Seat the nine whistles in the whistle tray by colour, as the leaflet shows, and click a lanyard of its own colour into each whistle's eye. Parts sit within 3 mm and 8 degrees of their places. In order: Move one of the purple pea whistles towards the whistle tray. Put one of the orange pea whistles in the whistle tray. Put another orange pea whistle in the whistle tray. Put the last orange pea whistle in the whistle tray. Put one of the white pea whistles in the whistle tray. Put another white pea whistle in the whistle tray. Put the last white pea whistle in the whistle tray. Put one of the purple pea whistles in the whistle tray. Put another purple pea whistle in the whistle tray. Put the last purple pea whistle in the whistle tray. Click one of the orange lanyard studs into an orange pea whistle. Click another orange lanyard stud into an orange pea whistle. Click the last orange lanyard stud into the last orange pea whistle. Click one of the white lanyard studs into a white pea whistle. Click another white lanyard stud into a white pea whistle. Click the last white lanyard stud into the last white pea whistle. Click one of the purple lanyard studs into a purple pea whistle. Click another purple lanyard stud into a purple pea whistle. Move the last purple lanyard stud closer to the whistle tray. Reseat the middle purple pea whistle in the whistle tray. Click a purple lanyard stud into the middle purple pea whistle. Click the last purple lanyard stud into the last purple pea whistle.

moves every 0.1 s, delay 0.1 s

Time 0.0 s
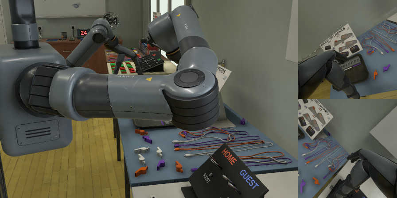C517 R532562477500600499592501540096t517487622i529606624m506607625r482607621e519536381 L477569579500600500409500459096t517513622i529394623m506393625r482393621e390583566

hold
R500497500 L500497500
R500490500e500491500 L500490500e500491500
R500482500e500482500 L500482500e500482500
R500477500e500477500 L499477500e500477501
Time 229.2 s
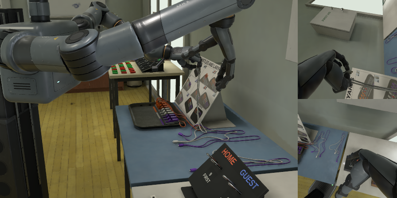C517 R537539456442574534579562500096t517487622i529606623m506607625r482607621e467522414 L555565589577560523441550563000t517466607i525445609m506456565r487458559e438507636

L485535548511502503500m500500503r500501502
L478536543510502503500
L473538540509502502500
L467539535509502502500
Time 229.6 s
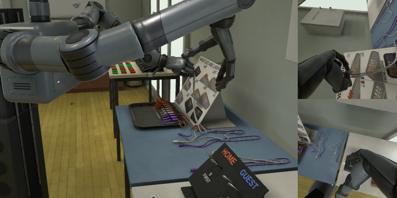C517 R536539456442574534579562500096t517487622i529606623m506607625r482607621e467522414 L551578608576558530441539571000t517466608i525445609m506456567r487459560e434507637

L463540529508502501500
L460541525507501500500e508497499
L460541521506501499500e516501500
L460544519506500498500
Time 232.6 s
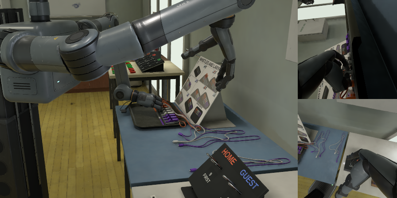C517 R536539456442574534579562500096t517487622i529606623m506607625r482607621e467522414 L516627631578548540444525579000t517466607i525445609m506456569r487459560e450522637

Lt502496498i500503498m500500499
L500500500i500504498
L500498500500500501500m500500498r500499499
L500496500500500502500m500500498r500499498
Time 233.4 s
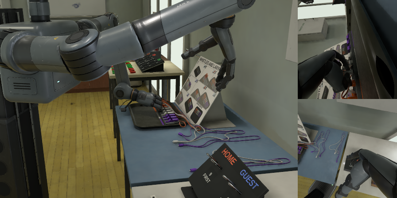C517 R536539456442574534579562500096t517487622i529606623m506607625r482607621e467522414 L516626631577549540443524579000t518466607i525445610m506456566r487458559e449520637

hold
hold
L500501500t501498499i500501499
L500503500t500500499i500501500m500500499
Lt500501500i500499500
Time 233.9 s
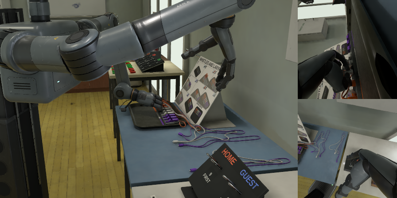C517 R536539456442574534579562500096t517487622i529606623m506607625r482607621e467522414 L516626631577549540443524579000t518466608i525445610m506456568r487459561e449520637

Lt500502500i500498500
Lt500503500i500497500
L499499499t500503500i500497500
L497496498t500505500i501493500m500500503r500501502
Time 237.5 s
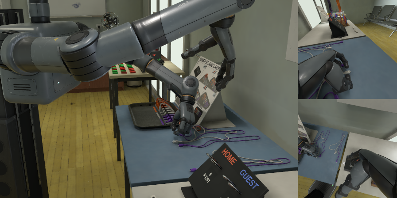C517 R536539456442574534579562500096t517487622i529606623m506607625r482607621e467522414 L527625546453588494470490595009t518471607i525437609m506456575r487460566e476553618

hold
L499503498t500501500i500498500
L498506496
L497512494
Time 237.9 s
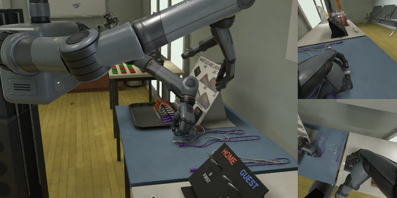C517 R536539456442574534579562500096t517487622i529606623m506607625r482607621e467522414 L527626546453588494470490595009t518471607i525436609m506456575r487460566e476553618

L497517492499500499500
L497517494
L498514498
L499510499
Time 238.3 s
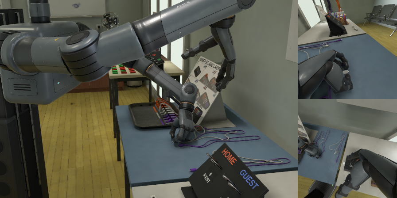C517 R537539456442574534579562500096t517487622i529606623m506607625r482607621e467522414 L525633543454588493470491595010t517472607i526435609m506456575r487460566e476557616

L500507500
hold
Lm500500501
hold
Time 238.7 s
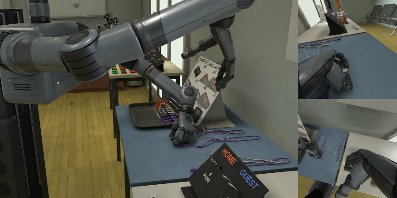C517 R536539456442574534579561500096t517487622i529606623m506607625r482607621e467522414 L525635543454589493470492595010t518472607i526435609m506456574r487460566e476558615

hold
L500500499
L501499499r500500501
L504499497t499501501
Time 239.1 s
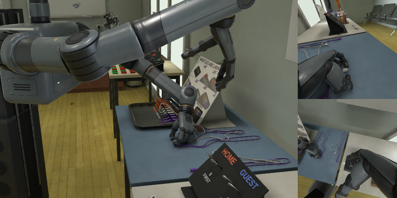C517 R536539456442574534579562500096t517487622i529606623m506607625r482607621e467522414 L525635543454589493470492595010t518472607i526435609m506456575r487460566e476558615

L506500496
L506501498
L506501501t500499500
hold
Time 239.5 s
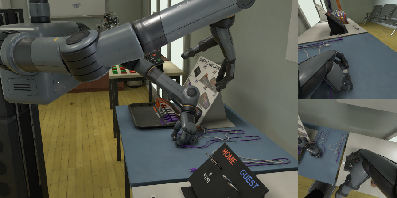C517 R536539456442574534579562500096t517487622i529606623m506607625r482607621e467522414 L527635542454589493470491595011t517473608i526435609m506456575r487460567e478559613

hold
hold
Lt500496500i500505500
hold
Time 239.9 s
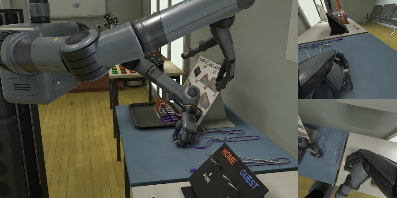C517 R536539456442574534579562500096t517487622i529606623m506607625r482607621e467522414 L528635542454589493470491595010t518472608i526435609m506456575r487460567e478559612

hold
Li500505500
Lt500499500i500505500
Lt499499500
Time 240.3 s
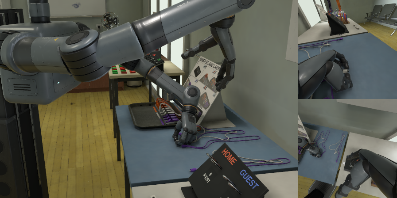C517 R536539456442574534579562500096t517487622i529606623m506607625r482607621e467522414 L528635542454589493470491595003t518468607i525441609m506456575r487460567e478559612

Lt499497500i499505500
Lt499501500i500501500
Lt500498499i500503498m500500499r500500499
Lt500496498i499504497m500500497r500500497
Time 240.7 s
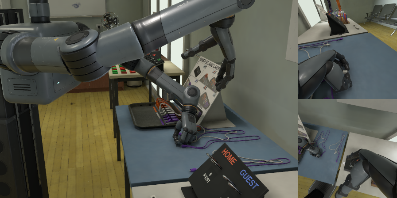C517 R536539456442574534579562500096t517487622i529606623m506607625r482607621e467522414 L528635542454589493470491595001t517468607i525444610m506456575r487460567e478559612

hold
Lt500496499m500500497r500500497
Lt501498500i500503499m500500497r500500497
Li500502499m500500497r500500497
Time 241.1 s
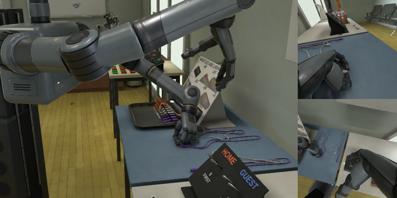C517 R536539456442574534579562500096t517487622i529606623m506607625r482607621e467522414 L528635542454589493470491595000t517467606i525445608m506456572r487460564e478559612

Lm500500497
Lt500498500r500499499
hold
L500498500
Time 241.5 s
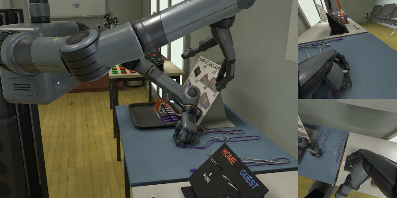C517 R537539456442574534579562500096t517487622i529606623m506607625r482607621e467522414 L528635542454589493470491595000t517467607i525445609m506456568r487459561e478559612

L500494500i500503499
L500485500
L501474501
L503462506500500499500
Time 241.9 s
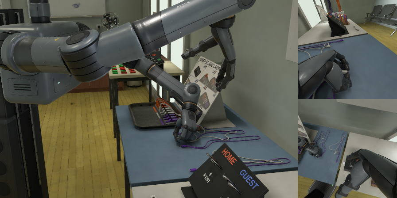C517 R537539456442574534579562500096t517487622i529606623m506607625r482607621e467522414 L528630542454589493470491595000t517468607i525445609m506456568r487459561e478557613

L507450513500500497500
L512442519498500495500
L514441523494501493500
L516442524490501490500t501497499
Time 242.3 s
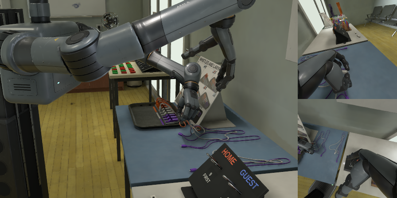C517 R537539456442574534579562500096t517487622i529606623m506607625r482607621e467522414 L533608548460591491469496595000t517468607i525445609m506456568r487459561e476547620

L517442525485502488500r500500499
L517443525480502486500t501496499i500504498m500500499
L517443526475502485500m500500498r500499498
L512447530474501483500m500499498
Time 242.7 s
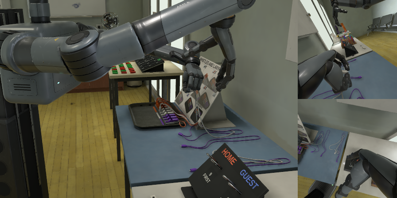C517 R537539456442574534579562500096t517487622i529606623m506607625r482607621e467522414 L540582558478593469474525593000t517467607i525445609m506456568r487459560e469539628

L505452539476498481500m500499498r500499498
L499468546481493481500
L495493552490488482500
L495512555498485483500
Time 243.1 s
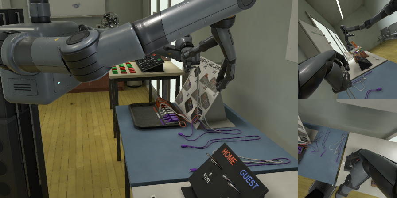C517 R537539456442574534579562500096t517487622i529606623m506607625r482607621e467522414 L543565575506581442481558579000t517467607i525445609m506455566r487458558e456536635

L501521555506481483500
L504526552512479484500e460501508
L499532548518478485500e456513506
L491538545522476484500
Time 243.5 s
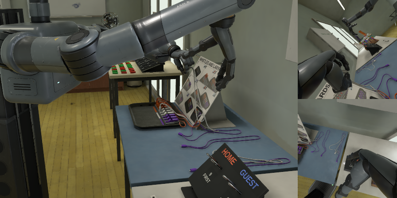C517 R537539456442574534579562500096t517487622i529606623m506607625r482607621e467522414 L544574599542581459473554579000t517467607i525445609m506455566r487458558e438533640

L480542538524477484500
L471546530525479485500t501496498
L465549523524481484500
L464549518521483484500
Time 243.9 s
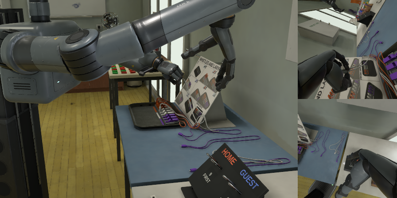C517 R536539456442574534579562500096t517487622i529606623m506607625r482607621e467522414 L537591615564577500458535584000t517467607i525445609m506455566r487458558e413543640

L465550514517486484500
L469548510513490485500t501497499i500503499e456566438
L477544505508493489500m500501501r500501501e473553440
L486536502505495492500m500501502r500501502e488540449
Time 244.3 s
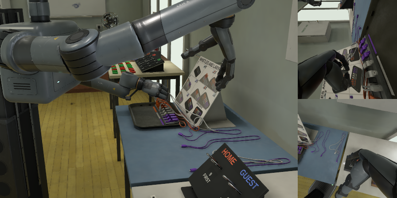C517 R536539456442574534579562500096t517487622i529606623m506607625r482607621e467522414 L521614623577553535446525581000t517467607i525445609m506455566r487458558e389569619

L493524500
L497513500501499499500m500500502r500500502
L499505500
hold
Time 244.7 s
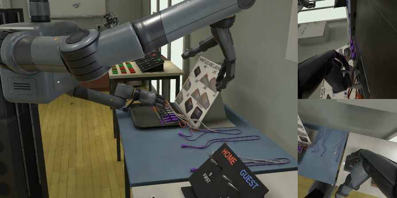C517 R537539456442574534579562500096t517487622i529606623m506607625r482607621e467522414 L518623623579547539445524580000t517467607i525445609m506456568r487459560e386581605

hold
hold
hold
hold
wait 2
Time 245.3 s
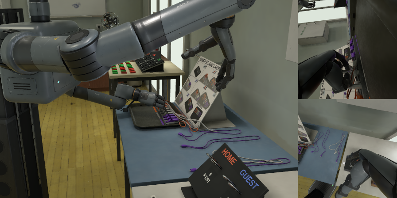C517 R536539456442574534579562500096t517487622i529606623m506607625r482607621e467522414 L518623623579548539445524580000t517467607i525445609m506456568r487458561e386581604

L501495500
L503489500
L507479500498501502500
L513469498496502506500
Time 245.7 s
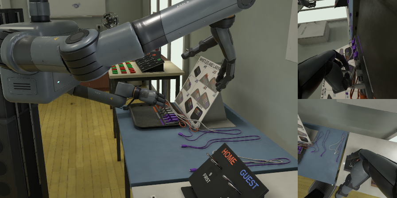C517 R537539456442574534579562500096t517487622i529606623m506607625r482607621e467522414 L518621623579548539445524580000t517467607i525445609m506456568r487458561e386580606

L522461496493504511500e523450560
L531456493489507515500e541438565
L537454491484511517500e555435555
L540454489479514518500i500504498e563441539
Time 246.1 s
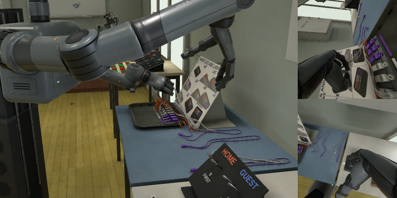C517 R536539456442574534579561500096t517487622i529606623m506607625r482607621e467522414 L530602621571566525447526581000t517467607i525445609m506456568r487458561e396560629

L535458483476517518500m500500499r500500499
L525466476475518517500
L512477471476519518500
L502486467480519520500m500500499r500500499
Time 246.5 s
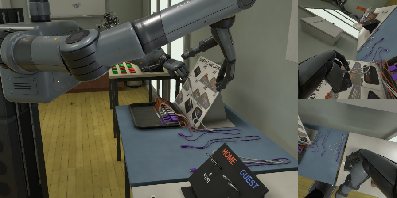C517 R537539456442574534579562500096t517487622i529606623m506607625r482607621e467522414 L542586610551584482459543581000t517467607i525445609m506456568r487458560e423540641

L495494459488516524500
L490500451496512528500
L486507446504505528500t501496499m500500499
L485515444510500525500i500504497r500500499
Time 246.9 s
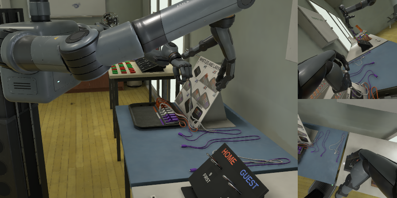C517 R537539456442574534579562500096t517487622i529606623m506607625r482607621e467522414 L539585590511592461460540583000t517467607i525445609m506456567r487458559e441531640

L483525445512497523500
L482532447511495521500m500500499
L481539451509495519500r500499499
L481543457507495516500
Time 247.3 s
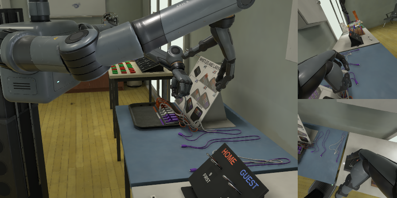C517 R536539456442574534579561500096t517487622i529606623m506607625r482607621e467522414 L530597567480595477447509584000t516467608i525446608m506456566r487458559e452530636

L480548462504496514500
L481550467502497512500
L483550477500498509500
L487546487499499505500
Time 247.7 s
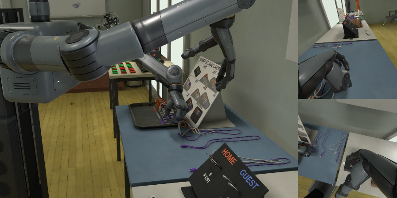C517 R537539456442574534579562500096t517487622i529606623m506607625r482607621e467522414 L522616553462591481443494582000t516467608i525446608m506456565r486457558e462542631

L493535495
L498524499500499500500
L499514500
L499508499
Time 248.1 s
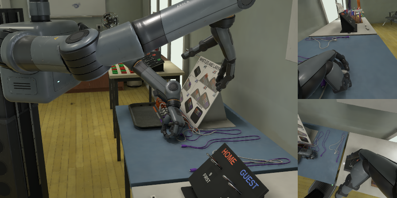C517 R537539456442574534579562500096t517487622i529606623m506607625r482607621e467522414 L518633550458588479442491581000t516467608i525446608m506456565r486457558e463552628

L500503500
hold
hold
hold
Li500504499
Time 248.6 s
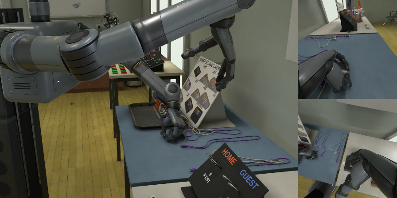C517 R537539456442574534579562500096t517487622i529606623m506607625r482607621e467522414 L518634550458589479442492581000t516467608i525446608m506456565r486457558e463553627

Lt501498499i500500499m500500502r500501502
Lt501502500i501494500m500500506r500502506
Lt501505500i501490500m500500509r500502507
Lt501506500i501490500m500500507r500501507
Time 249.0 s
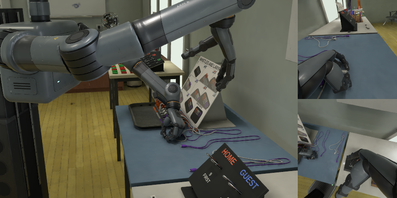C517 R537539456442574534579562500096t517487622i529606623m506607625r482607621e467522414 L518634549458589479442492581001t517467607i525444608m506456567r487459560e463553627

L500499500t500504500m500500504
L500495500i500498500
L500490500
L499482503499502500500
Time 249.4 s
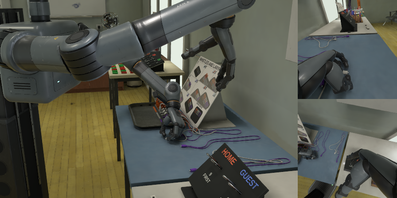C517 R537539456442574534579562500096t517487622i529606623m506607625r482607621e467522414 L518633550458589479442492581011t517472607i526434609m506456574r487460567e463552627

L497476505499504500500
L493479508500502500500
L492487510500499500500
L494498507500498501500
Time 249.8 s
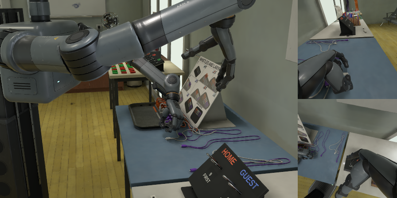C517 R537539456442574534579562500096t517487622i529606623m506607625r482607621e467522414 L517624552458589480444492582011t517473607i526435609m506456575r487460567e461547630

L497505503500498501500
hold
L500502500
hold
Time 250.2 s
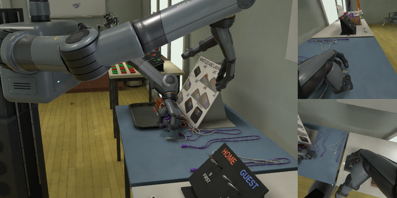C517 R537539456442574534579562500096t517487622i529606623m506607625r482607621e467522414 L515625554458588479442492581011t517473607i526435609m506456575r487460567e459545632

hold
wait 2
L503502498500502500500
L507505495500506499500
L511510492501513499500
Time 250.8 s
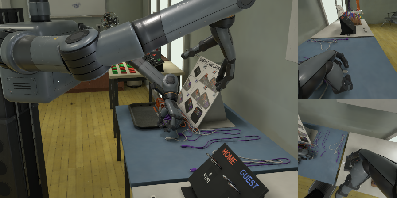C517 R536539456442574534579562500096t517487622i529606623m506607625r482607621e467522414 L516626553458588480443492582011t517473607i526435609m506456575r487460567e460546631

L514515491501518499500
L512517492500514500500
L506516496500507500500
L501511499
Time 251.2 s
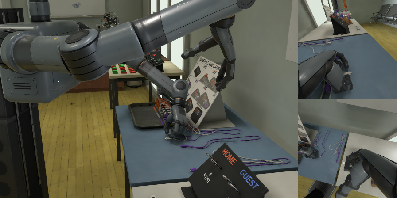C517 R537539456442574534579562500096t517487622i529606623m506607625r482607621e467522414 L521632550455589489461492592011t517473607i526435609m506456575r487460567e469554623

L499507500
hold
hold
hold
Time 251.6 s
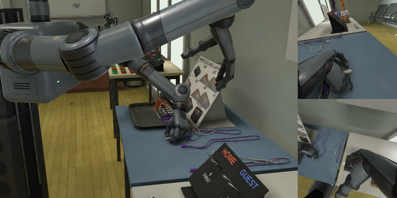C517 R536539456442574534579561500096t517487622i529606623m506607625r482607621e467522414 L521635550455589490463492593011t517472607i526435609m506456575r487460567e470556621

Lt500495500i500505500
hold
hold
Li500505500
